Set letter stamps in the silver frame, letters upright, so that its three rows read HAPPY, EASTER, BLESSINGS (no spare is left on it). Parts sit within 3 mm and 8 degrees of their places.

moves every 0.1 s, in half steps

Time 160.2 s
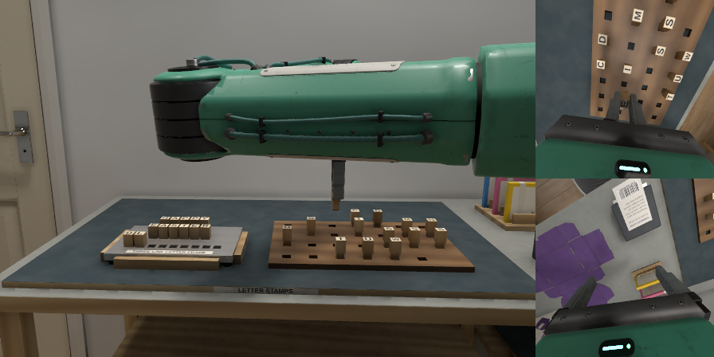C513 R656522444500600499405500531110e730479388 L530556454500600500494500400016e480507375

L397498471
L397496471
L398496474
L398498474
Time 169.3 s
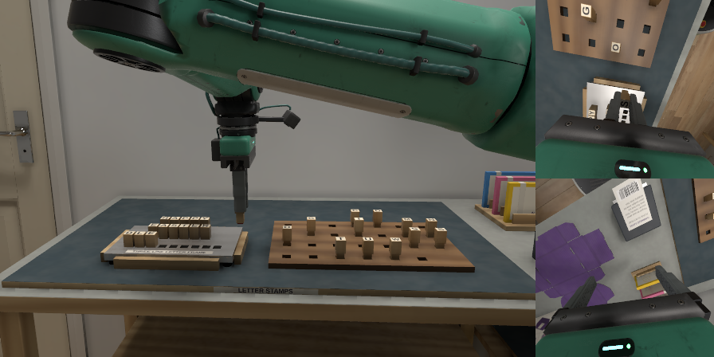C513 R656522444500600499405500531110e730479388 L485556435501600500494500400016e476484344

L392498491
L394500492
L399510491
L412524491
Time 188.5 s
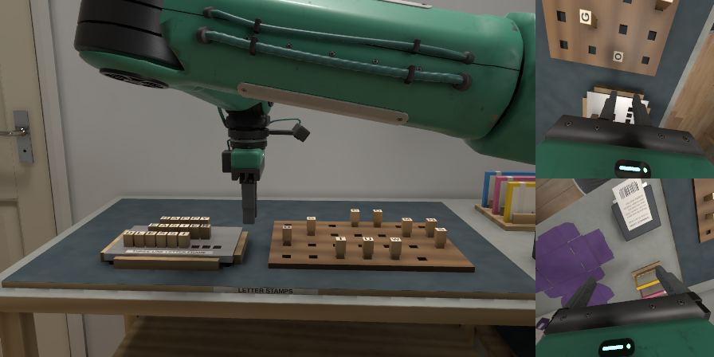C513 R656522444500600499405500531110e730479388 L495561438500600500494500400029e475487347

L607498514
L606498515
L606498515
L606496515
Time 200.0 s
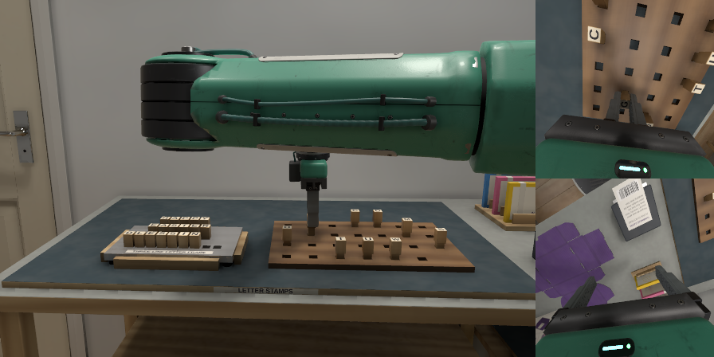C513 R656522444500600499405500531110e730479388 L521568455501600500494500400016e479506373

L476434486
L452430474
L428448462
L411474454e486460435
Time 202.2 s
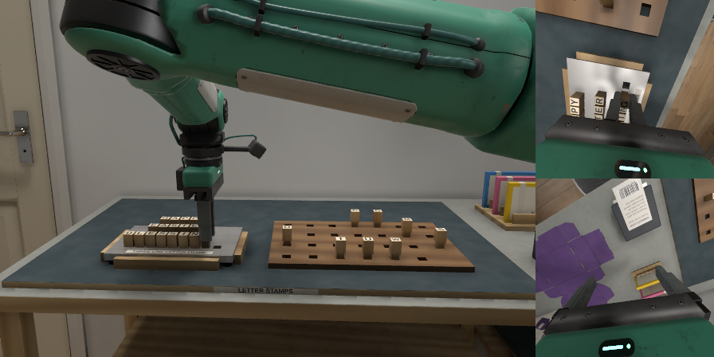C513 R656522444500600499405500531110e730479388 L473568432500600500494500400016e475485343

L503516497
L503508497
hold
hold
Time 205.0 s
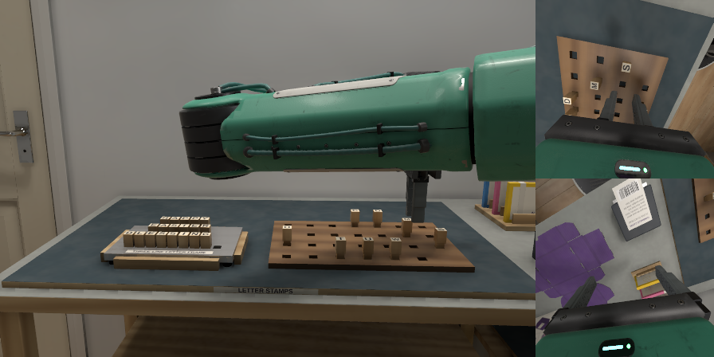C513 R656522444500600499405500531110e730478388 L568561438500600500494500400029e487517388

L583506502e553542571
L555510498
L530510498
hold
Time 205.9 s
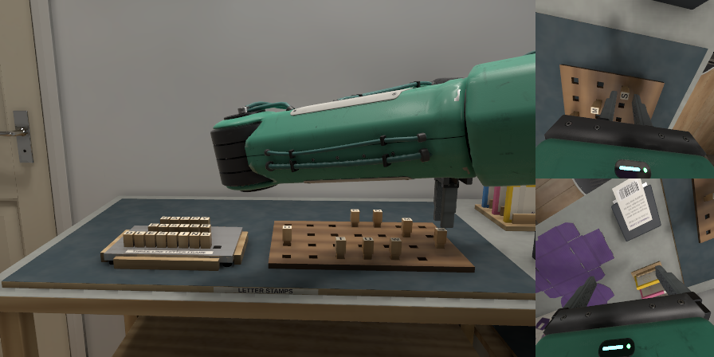C513 R656522444500600499405500531110e730479388 L578565438500600500494500400029e496524399

L501530498
L500526497
L503516497
L501506498
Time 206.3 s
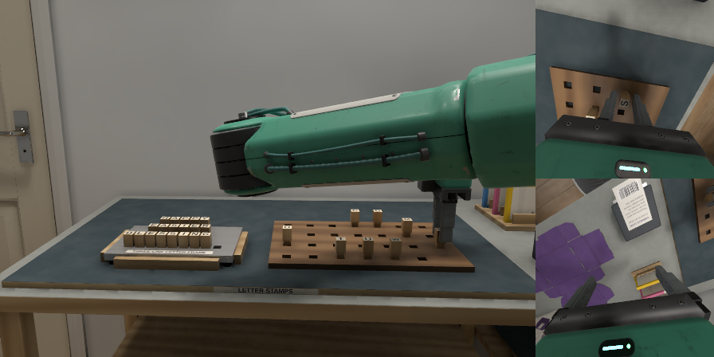C513 R656522444500600499405500531110e730479388 L578571438500600500494500400029e495525398

hold
hold
L500498497500500500471
hold
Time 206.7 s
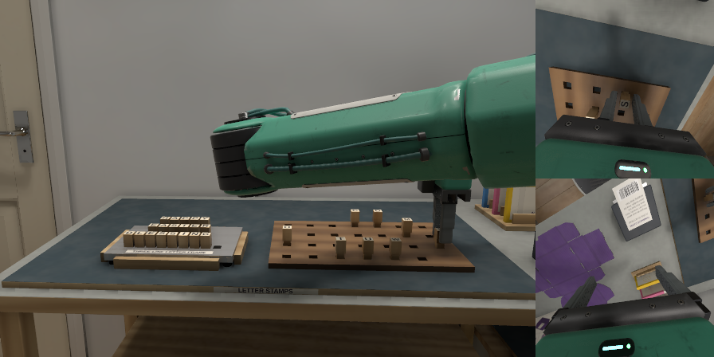C513 R656522444500600499405500531110e730479388 L578571438500600500494500400019e495525398

hold
L503498497
hold
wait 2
L501476498
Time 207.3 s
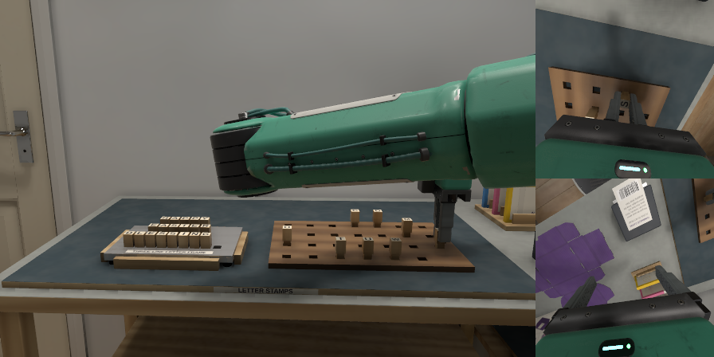C513 R656522444500600499405500531110e730479388 L578571438500600500494500400016e495525398

L497452497
L475434496
L449430493
L422448492
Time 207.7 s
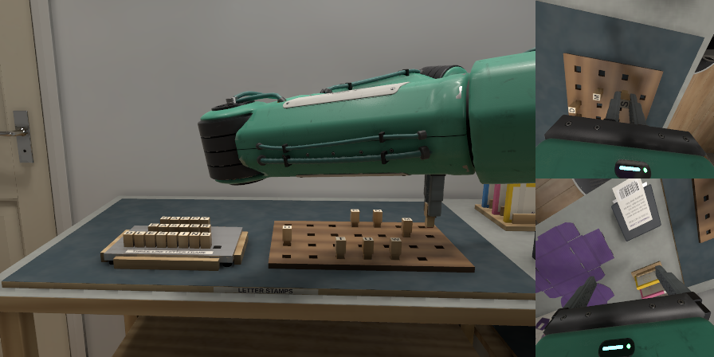C513 R656522444500600499405500531110e730479388 L571558438500600500494500400016e492520395

L402472491
L394490492
L394496492
L394498492
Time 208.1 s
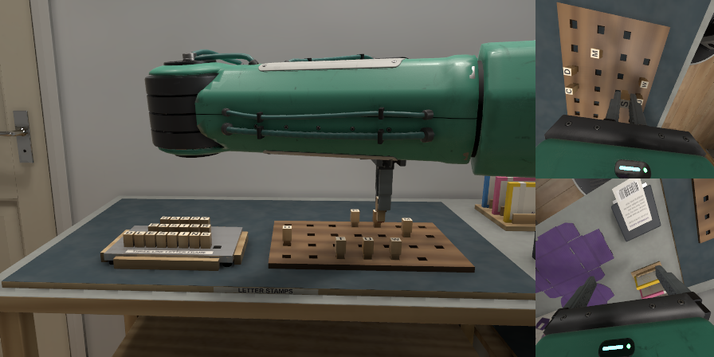C513 R656522444500600499405500531110e730479388 L547556436500600500494500400016e480507376

L395498490
L394498492e478450418
L392500491
L392498491502500501500
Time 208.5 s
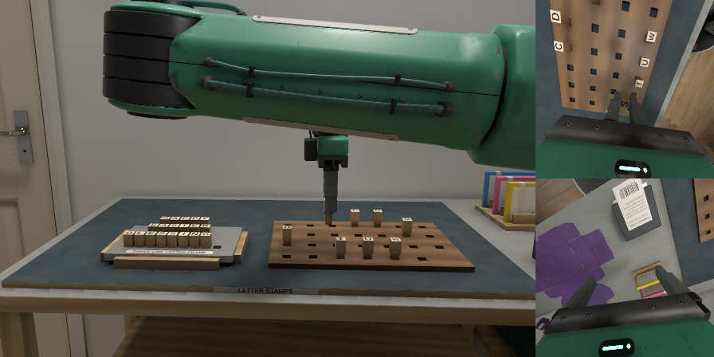C513 R656522444500600499405500531110e730479388 L524556434501600500494500400016e475495357

L394498492
L394498492
L394498492
L394498492
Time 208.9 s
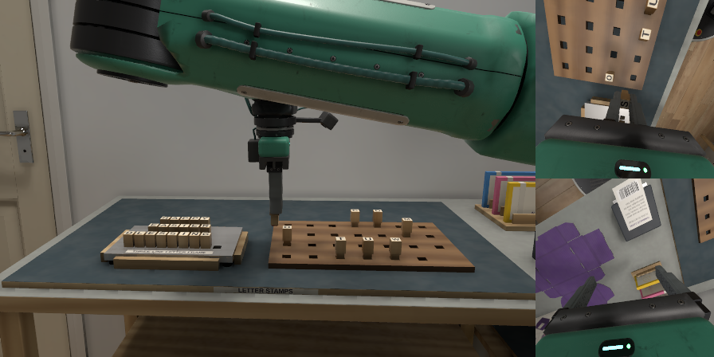C513 R656522444500600499405500531110e730479388 L500556433501600500494500400016e475487345

L394500492e500492474
L399510491
L414524492
L444532493
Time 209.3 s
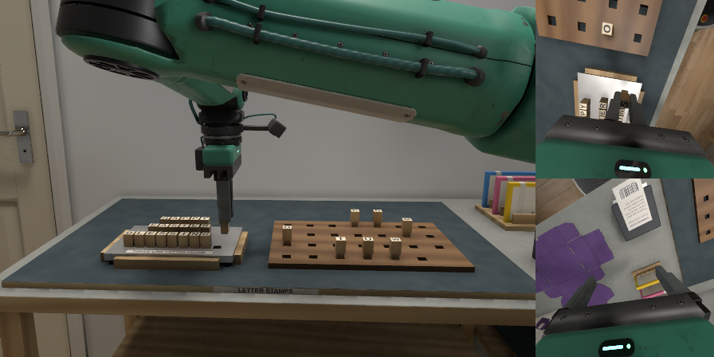C513 R656522444500600499405500531110e730479388 L480560431501600500494500400016e475485340

L475530496
L494518498
hold
hold
hold
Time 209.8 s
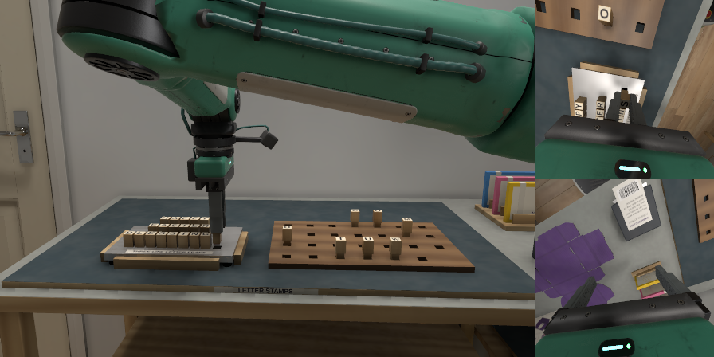C513 R656522444500600499405500531110e730479388 L478564431500600500494500400016e475486341

hold
L501504498
L501512498
L501520498
L501524498
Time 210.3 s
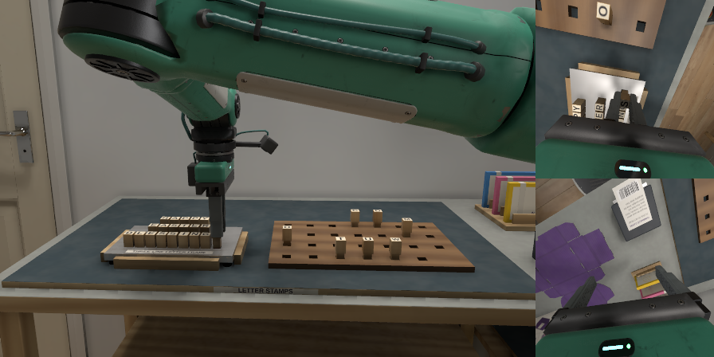C513 R656522444500600499405500531110e730479388 L478566431500600500494500400016e475486342

L501524498
L501518498
hold
L503500497
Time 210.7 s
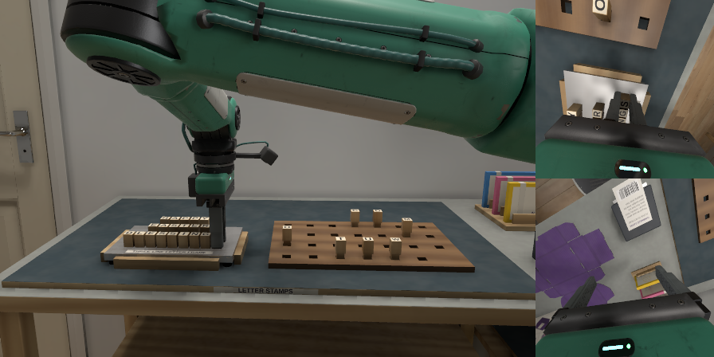C513 R656522444500600499405500531110e730479388 L478570431500600500494500400016e475486343

hold
hold
L503498497500500500513
hold
hold
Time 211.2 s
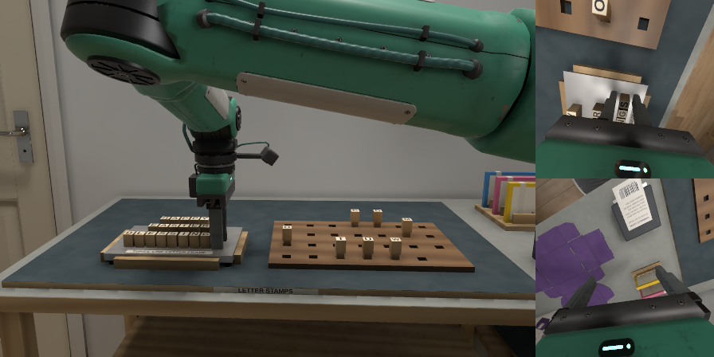C513 R656522444500600499405500531110e730479388 L478571431500600500494500400029e475486343

L500498497
L500494497
L501480498
L501460498
L496434499
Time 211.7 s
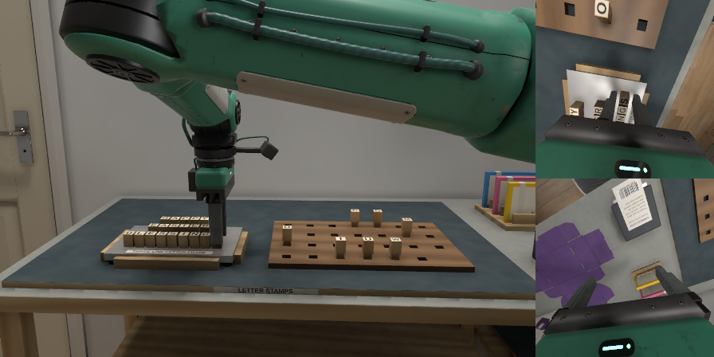C513 R656522444500600499405500531110e730479388 L478567432500600500494500400029e475486342

L486416502e499504492
L465416508e498508499
L445426515500500500540
L430440521500500500540
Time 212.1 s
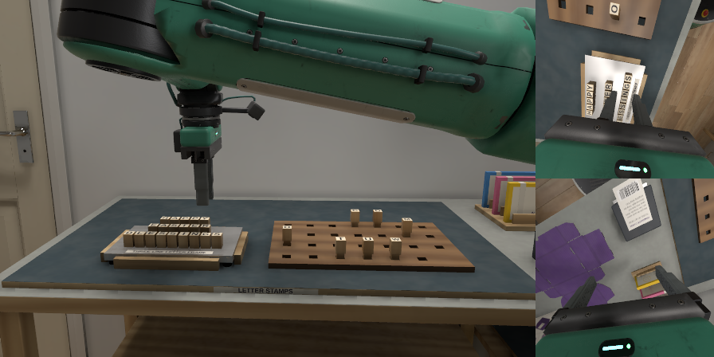C513 R656522444500600499405500531110e730479388 L471550434500600500494500400037e475486341

L420452523500500500540
L421460521500500500522
L428464519
L448474514
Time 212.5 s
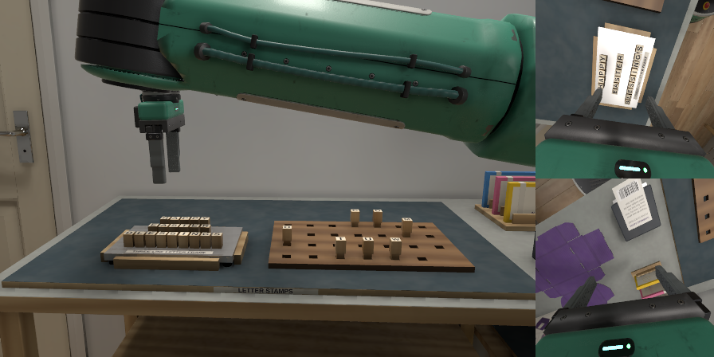C513 R656522444500600499405500531110e730479388 L454541439501600500494500400080e475489348

L468482508500500503500
L486490502
hold
hold
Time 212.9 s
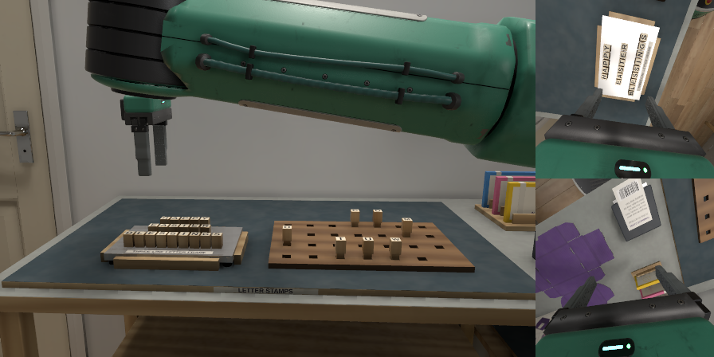C513 R656522444500600499405500531110e730479388 L450539440500600500494500400080e475490351

hold
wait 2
L500496497
hold
hold
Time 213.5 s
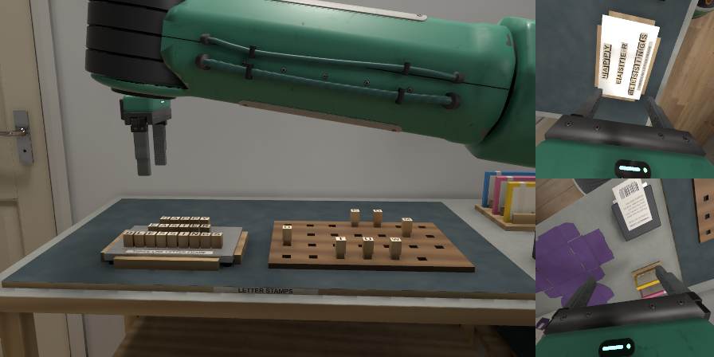C513 R656522444500600499405500531110e730479388 L449539440500600500494500400080e475490351

hold
hold
hold
hold
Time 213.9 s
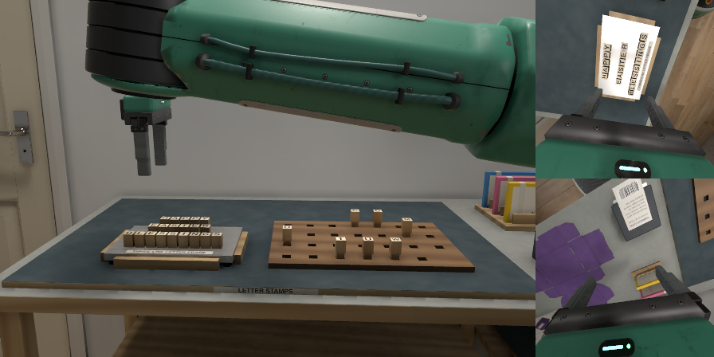C513 R656522444500600499405500531110e730479388 L449539440500600500494500400080e475490351

hold
hold
hold
hold
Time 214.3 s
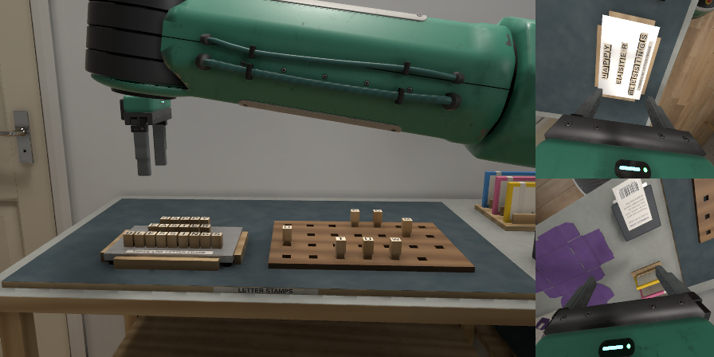C513 R656522444500600499405500531110e730479388 L449539440500600500494500400080e475490351

done
